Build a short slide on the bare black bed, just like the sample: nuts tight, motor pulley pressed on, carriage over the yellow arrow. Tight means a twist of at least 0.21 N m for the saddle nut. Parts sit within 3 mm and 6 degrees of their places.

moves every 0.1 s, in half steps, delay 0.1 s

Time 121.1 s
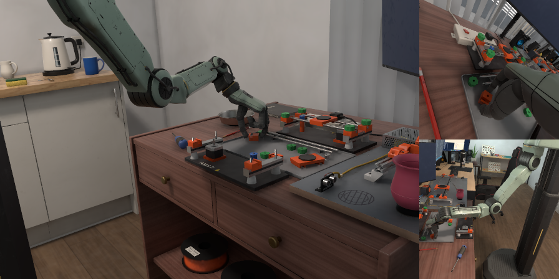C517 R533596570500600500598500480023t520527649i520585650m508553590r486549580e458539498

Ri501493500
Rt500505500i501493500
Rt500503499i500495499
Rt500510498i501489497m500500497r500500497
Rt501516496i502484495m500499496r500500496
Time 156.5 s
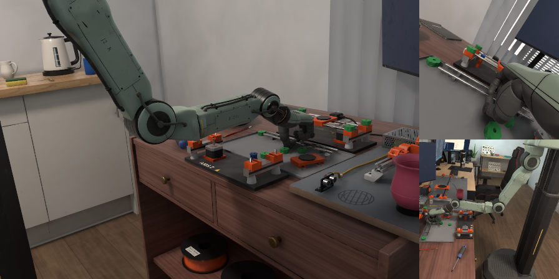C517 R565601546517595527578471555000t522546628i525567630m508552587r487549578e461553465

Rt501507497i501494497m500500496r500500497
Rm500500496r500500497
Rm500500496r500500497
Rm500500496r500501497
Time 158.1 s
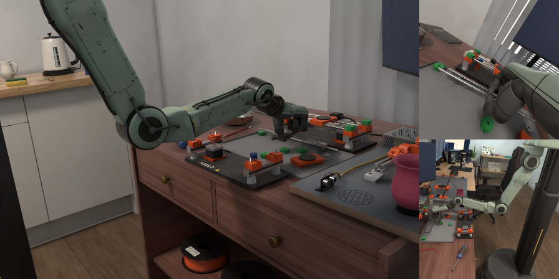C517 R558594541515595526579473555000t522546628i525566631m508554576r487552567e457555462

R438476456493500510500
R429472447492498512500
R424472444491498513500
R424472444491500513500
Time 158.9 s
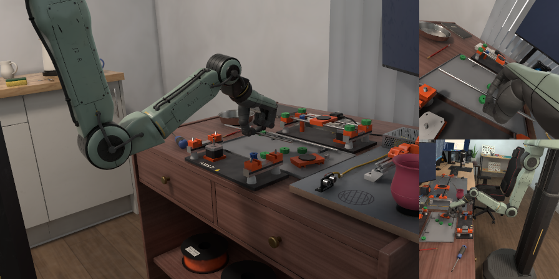C517 R527582518499599515582492557000t522546628i525566631m508554576r487552567e437561449

R446496461493498510500
R466514475496500509500
R483514489
hold
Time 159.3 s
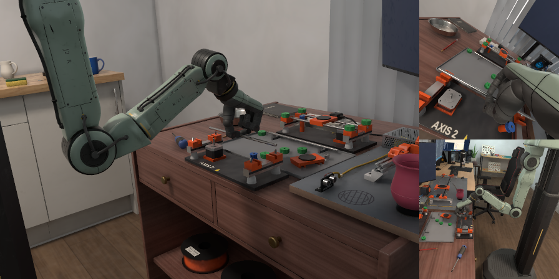C517 R516582511493599511582500557000t522546628i525566631m508554576r487552567e430561445

hold
hold
hold
R502502501502500501500
R502506501
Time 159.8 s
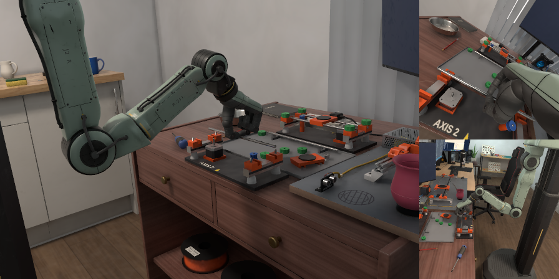C517 R516582511493599510582500557000t522546628i525566631m508554576r487552567e430561445

R501508498
R498510499
R500510500
R500508500
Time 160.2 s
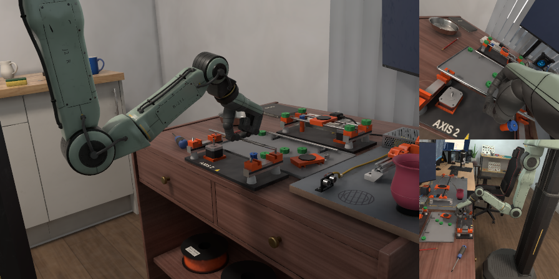C517 R516584511492599511582500557000t522546628i525566631m508554576r487552567e429561445

R500508500
R500510500
R500510500
R498508499
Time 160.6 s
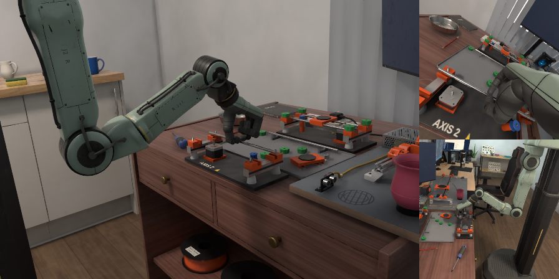C517 R516586511492599511582500557000t522546628i525566631m508554576r487552567e429561444

R500508500
R500508500
R500508500
R500508500t501503499i501496498
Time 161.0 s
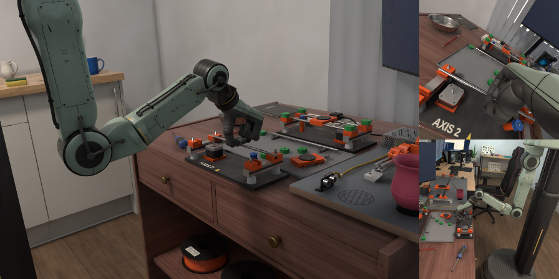C517 R516588511492599511582500557000t522546628i525566631m508554576r487552567e428561444

Rt500500499i500499500
Rt500499500i500501500
Rt500499500
Rt500499500i500502500
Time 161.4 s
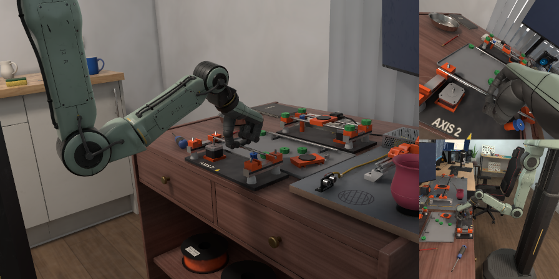C517 R516589511492599511582500557000t522546628i525567631m508554576r487552567e427561444

Rt500498500
Rt500495500i499505500
hold
Rt500497500m500499505r500498505
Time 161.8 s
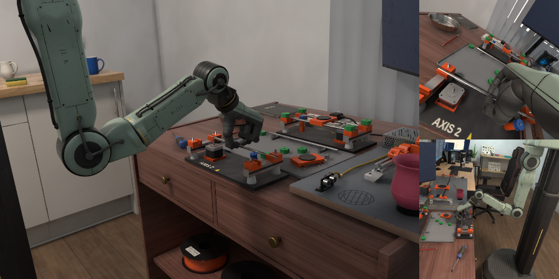C517 R516589511492599511582500557000t522543628i524569631m508554576r487552567e427561444

Rm500498509r500497507
Rm500498509r500497509
Rm500499508r500499507
Rm500499504r500500505
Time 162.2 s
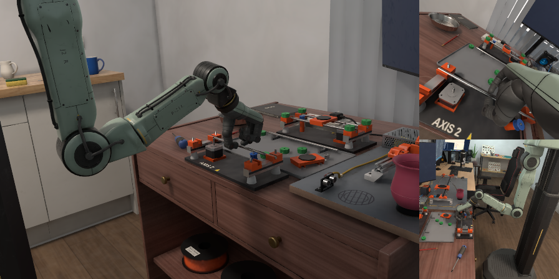C517 R516589511492599511582500557003t522540628i524572631m508552584r487549574e427561444

Rm500500503r500500503
Rm500501502
R502486501i500499499r500500501
R507464504501500498500t500503499i500497498m500501500
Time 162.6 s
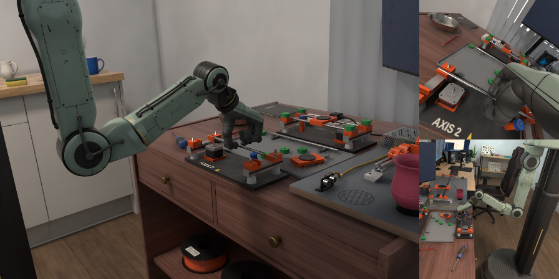C517 R516589511492599511582500557003t522540628i524573631m508552588r487549579e427561444

R528464519503500495500t500501500i500498500m500500501
R555488540504500493500i500499500
R574508555506500492500t500503499i500497499m500500498r500500498
R582518560508500488500t500500501i500499500m499500500r500500501
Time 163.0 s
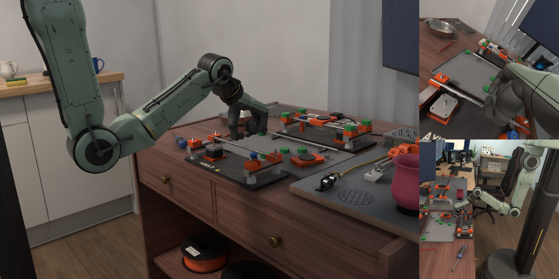C517 R522584515495599513582496557001t522542628i524571630m508552589r487549579e434561447

R582522560509500487500t500501500i500499500r500499500
R581524559509500487500t500499501i500501501m500500502r500500501
R581524559509500487500
R582524560509500487500
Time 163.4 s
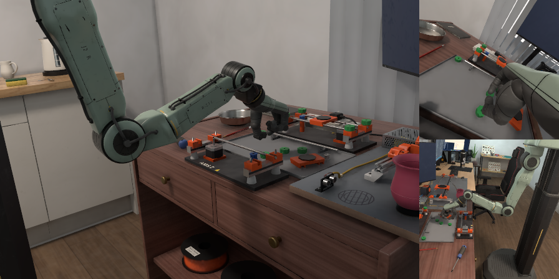C517 R541588529503598518581487557000t522543628i524569630m508552589r487548579e446559455

R579522558509500487500
R575520553509502487500
R562518544508502488500
R545512533506500492500
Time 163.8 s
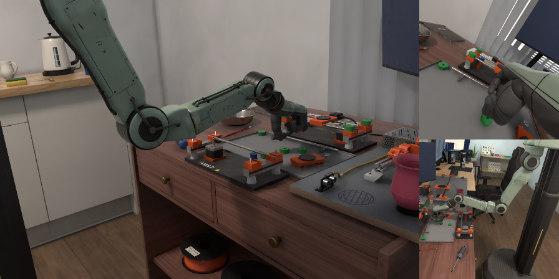C517 R559593542511596524580477556000t522542629i525570630m508552590r487549579e458554463

R532508524503500492500
R524506518504502493500
R514506512
R507502504501500498500
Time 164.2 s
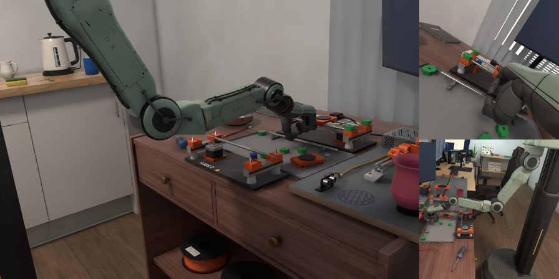C517 R567595548516595527579472555000t522542629i525570630m508552590r487549579e464551467

R502500501
hold
hold
R503510502
R507518504
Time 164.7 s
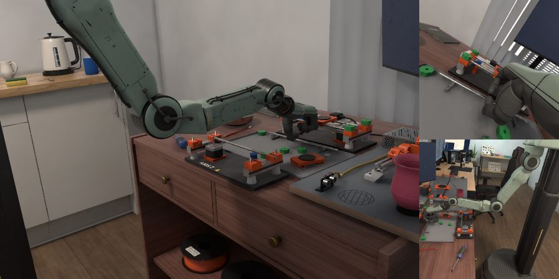C517 R568596548516595527578471555000t522542629i525570630m508552590r487549579e465551467

R507520504
R507516504
R503514502
R502512501
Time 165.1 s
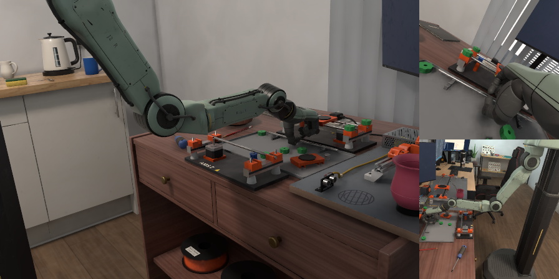C517 R569600549516595527578471555000t522542629i525570630m508552590r487549579e467550468

hold
hold
Rt500502500i500499500
Rt500505500i500495500
hold
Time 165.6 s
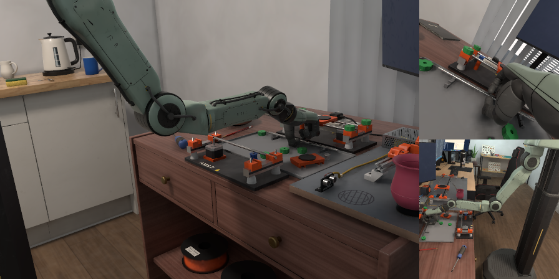C517 R570601550516595527578471555000t522542629i525570630m508552590r487549579e467549468

Rt500504500i501495500
Rt500501499i500499499m500500499
Rt501504497i501496497m500500497r500500498
R500502500t501507495i501494495m500499496r500500496
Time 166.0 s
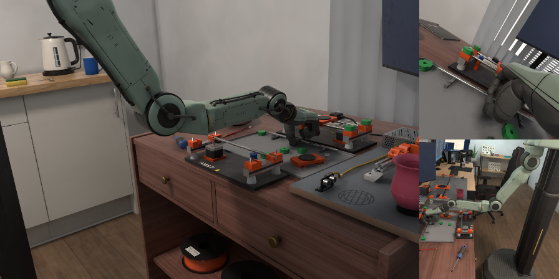C517 R570601550516595527578471555000t522545629i525567631m508552590r487549579e467549468

Rt501507496i501493496m500500496
Rt501507497m500500496r500500496
Ri501493497m500500496r500500497
Rm500500496r500500497
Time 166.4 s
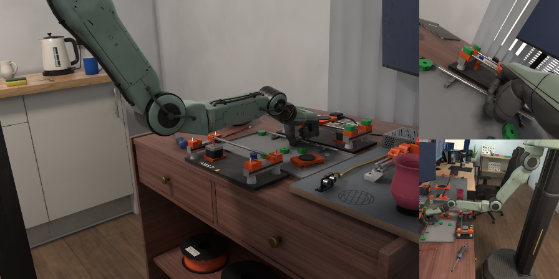C517 R570601550516595527578471555000t523547628i525566630m508552585r487549575e467549468

Rm500500496r500501497
hold
Rm500500496r500501497
R500498500
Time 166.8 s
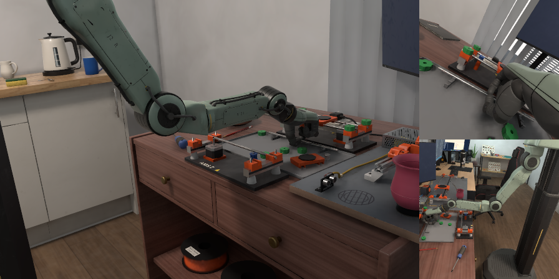C517 R570601550516595527578471555000t523547628i525566630m508552580r487550571e467549468

R500494500m500501497r500501497
R500490500
R498486499
R495482497
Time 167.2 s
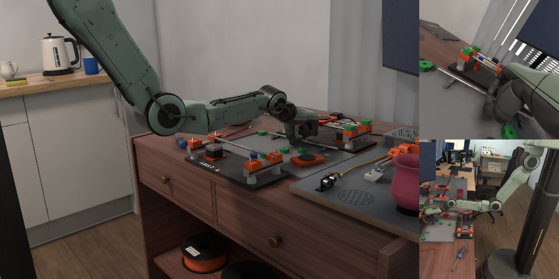C517 R570600550516595527578471555000t523546628i525566630m508553577r487551568e467549468

R492480494
R490480490
R488480489
R483484489499500502500
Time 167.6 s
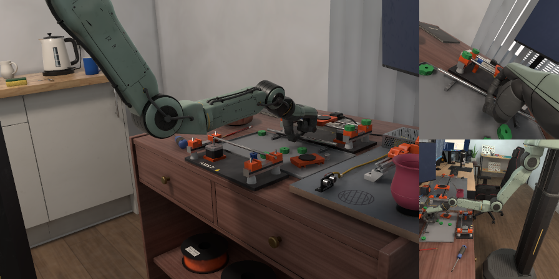C517 R568596548516595527578471555000t523546628i525566630m508553576r487551568e465551467

R478488485
R470490480498500503500
R465488474497500505500
R453484466496500507500
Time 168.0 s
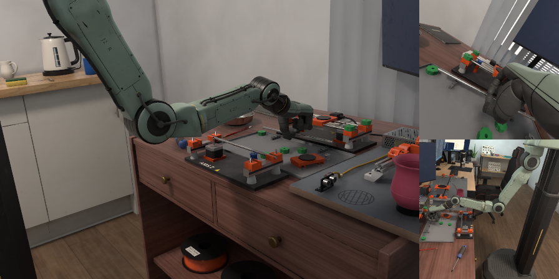C517 R563594545515595526579472555000t523546628i525566630m508553576r487551568e460553464

R440480457496500507500
R432478451494500508500
R428476446493498510500
R426476445493498510500
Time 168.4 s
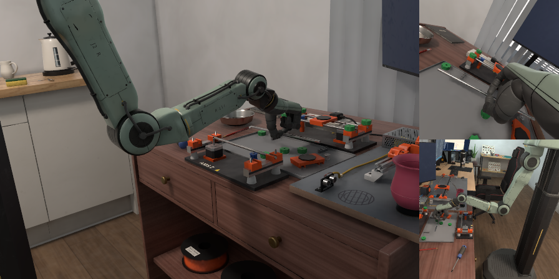C517 R550590536511597523580478555000t523546628i525566630m508553576r487551568e451557458

R428476446493500510500
R428476446493500510500
R425476447493500510500
R425478447492500512500
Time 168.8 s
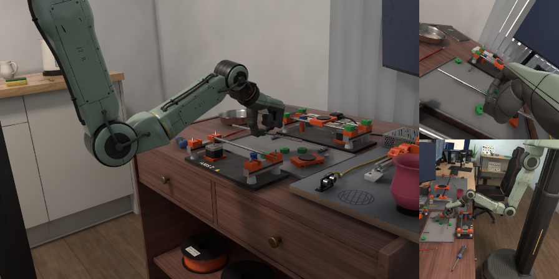C517 R534584524505598519581485556000t523547628i525566630m508553576r487551568e439560451

R426478445490498510500
R426476445492498509500
R427478448493500510500
R428486449493500510500
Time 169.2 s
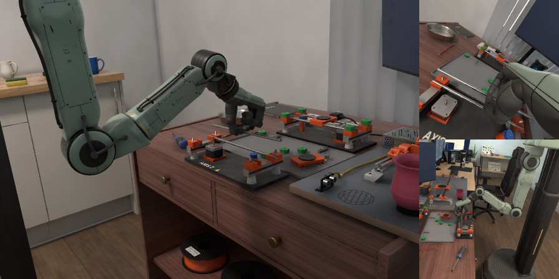C517 R517579511499599514582493557000t523547628i525566630m508553576r487551568e428561444

R437498455494500508500
R461518471496500507500
R485534487
R497526498498498503500
